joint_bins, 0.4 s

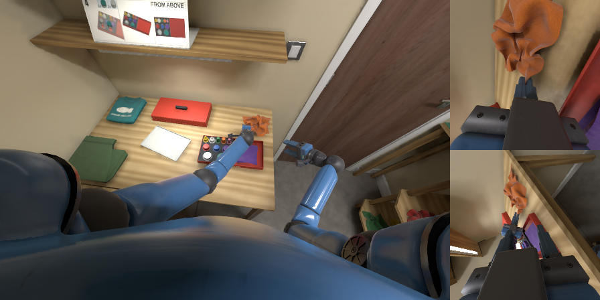R joints 28 4 100 56 -83 21, 553 -260 121, 61 61 -50, -36 -36 -86, 50. L joints -29 30 53 -34 -42 -43, 706 -37 30, 76 0 -64, -64 0 -76, 3. Torso joints 687. Base. Camera 97 9 796, 50 7 -86, 14 -99 0

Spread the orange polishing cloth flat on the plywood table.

128 128 128 128 128 128 137 128 127 131 130 126 126 0 128 128 128 128
